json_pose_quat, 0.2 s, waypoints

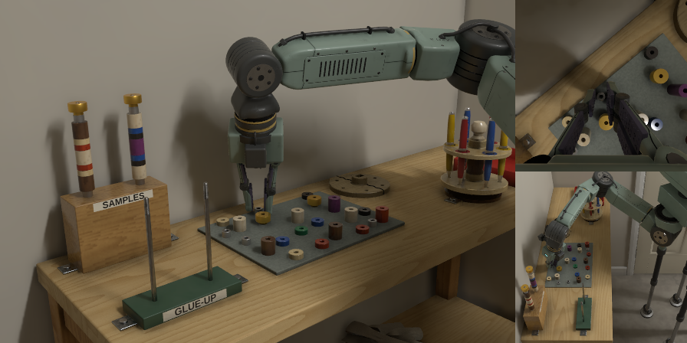R 738 -115 31, 14 -29 -95, -91 -43 0, 18. Camera 314 702 374, 44 -85 -30, -89 -45 -2
{"arm": {"position": [0.738, -0.115, 0.031], "rotation": [0.087, 0.832, -0.529, 0.140], "gripper": 0.018}}

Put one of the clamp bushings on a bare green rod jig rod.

{"arm": {"position": [0.738, -0.115, 0.032], "gripper": 0.000}}
